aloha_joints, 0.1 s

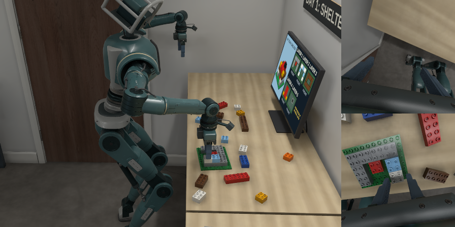R joints 60 100 -73 116 -92 76 21, 307 -476 67, 1 -1 -100, -9 -100 1, 39. L joints 100 89 -83 120 99 -104 33, 332 398 202, 1 0 -100, 0 -100 0, 110. Torso joints 350. Base. Camera 3 -1720 934, 11 87 -47, 99 -13 -1
[1.744, 1.548, -1.450, 2.101, 1.721, -1.817, 0.571, 1.00, 1.044, 1.753, -1.281, 2.022, -1.599, 1.319, 0.375, 0.35, 0.350, 0.000, 0.000, 0.000]

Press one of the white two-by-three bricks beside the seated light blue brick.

[1.744, 1.547, -1.450, 2.101, 1.720, -1.817, 0.572, 1.00, 1.044, 1.818, -1.270, 1.958, -1.540, 1.332, 0.321, 0.54, 0.350, 0.000, 0.000, 0.000]
